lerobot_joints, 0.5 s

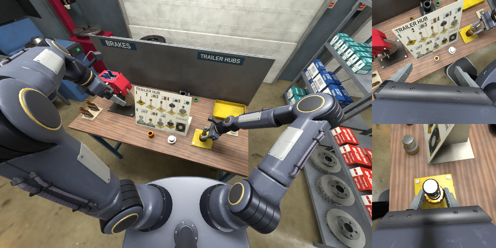R joints 28 49 23 112 -5 14 98, 458 -120 70, 18 54 -82, 95 -32 0, 50. L joints -51 19 -82 87 26 75 99, 464 312 398, 28 -30 -91, -72 -69 0, 110. Torso joints 557. Base. Head 0 55. Camera 45 0 780, 57 0 -82, 0 -100 0
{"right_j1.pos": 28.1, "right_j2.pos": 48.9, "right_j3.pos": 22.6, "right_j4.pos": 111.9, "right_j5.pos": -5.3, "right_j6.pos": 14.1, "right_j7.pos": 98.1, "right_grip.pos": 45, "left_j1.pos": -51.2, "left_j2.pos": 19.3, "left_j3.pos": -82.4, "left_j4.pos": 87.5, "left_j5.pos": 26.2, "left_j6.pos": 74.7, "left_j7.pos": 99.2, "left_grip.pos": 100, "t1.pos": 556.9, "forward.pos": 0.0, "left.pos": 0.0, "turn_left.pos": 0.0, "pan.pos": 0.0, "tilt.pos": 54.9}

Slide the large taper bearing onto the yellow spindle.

{"right_j1.pos": 28.2, "right_j2.pos": 49.2, "right_j3.pos": 22.6, "right_j4.pos": 111.7, "right_j5.pos": -5.3, "right_j6.pos": 14.0, "right_j7.pos": 97.9, "right_grip.pos": 60, "left_j1.pos": -51.1, "left_j2.pos": 19.4, "left_j3.pos": -82.4, "left_j4.pos": 87.4, "left_j5.pos": 26.3, "left_j6.pos": 74.8, "left_j7.pos": 99.2, "left_grip.pos": 100, "t1.pos": 556.8, "forward.pos": -0.2, "left.pos": -0.2, "turn_left.pos": 0.0, "pan.pos": 0.0, "tilt.pos": 54.8}
